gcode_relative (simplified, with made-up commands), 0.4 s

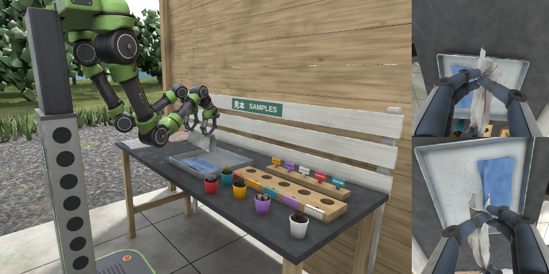R 589 -93 977, 0 1 -100, -100 -1 0, 0, tips 0 6 141, 12 18 144, -12 16 145. L 581 79 978, 0 0 -100, 100 0 0, 0, tips 0 4 141, 12 -7 144, -12 -7 144. Base. Camera -247 -1210 1320, 57 78 -25, 81 -59 -1

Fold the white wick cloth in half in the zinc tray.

T1 G91 G1 X0.2 Y-0.3 Z-0.2
T2 G91 G1 X0.2 Y-0.3 Z-0.1
M100 (base) 0.4 -75.5 -0.1
